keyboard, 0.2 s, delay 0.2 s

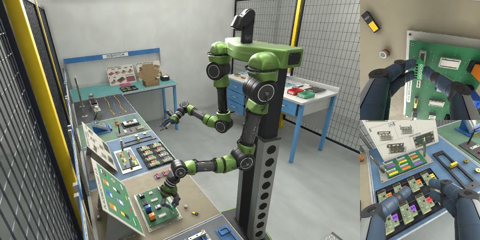R -173 793 1535, -82 57 -5, -5 0 100, 30, tips 0 -24 145, 12 23 146, -12 23 146. L -91 940 906, 5 100 7, -88 7 -46, 8, tips 0 11 144, 12 -14 146, -12 -14 146. Base. Camera 1866, -2 43 90, 100 5 0

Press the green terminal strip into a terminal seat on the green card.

L> x8
